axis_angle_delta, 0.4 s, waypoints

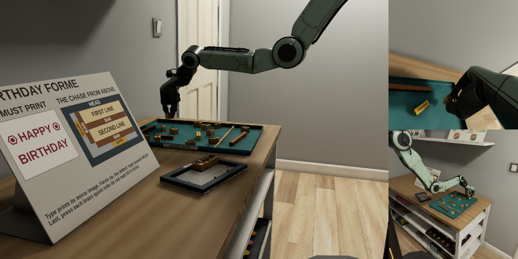R 757 48 67, 4 -2 -100, 93 -38 5, 4, tips 20 39 148, 21 74 150, 8 52 81, -13 50 72. Base. Camera -53 1205 349, 50 -83 -24, -86 -51 0

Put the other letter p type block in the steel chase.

position: -4.4 5.2 0.9; rotation: 0.06 0.28 0.96 14.1; gripper: 0.0; thumb: 0.1 1.0 -0.3; index: 0.1 -0.8 -0.2; middle: 0.0 0.0 -0.4; ring: 0.0 0.1 -0.3
